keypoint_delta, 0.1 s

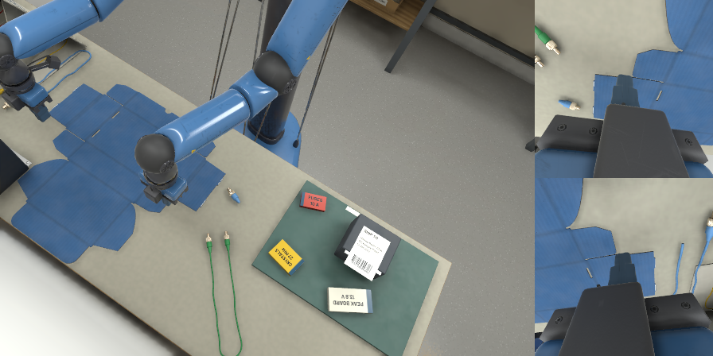R -470 853 556, 0 100 0, -85 0 53, 0. L -128 853 341, 0 100 0, -85 0 53, 0. Base. Camera 1754, 12 89 43, 99 -13 0

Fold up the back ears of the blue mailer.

R498519500 L500519500 B500500500
